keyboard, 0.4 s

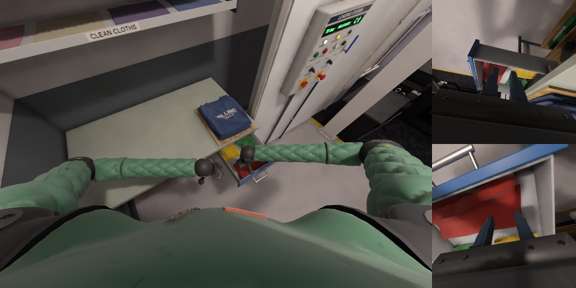R 184 907 382, 3 100 6, -89 6 -45, 40. L 28 809 313, 42 87 27, -53 0 85, 22. Base. Head 0 58. Camera 1665, 0 85 52, 100 0 0

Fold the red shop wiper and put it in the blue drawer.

R> a17 f13 s9 e1 l1
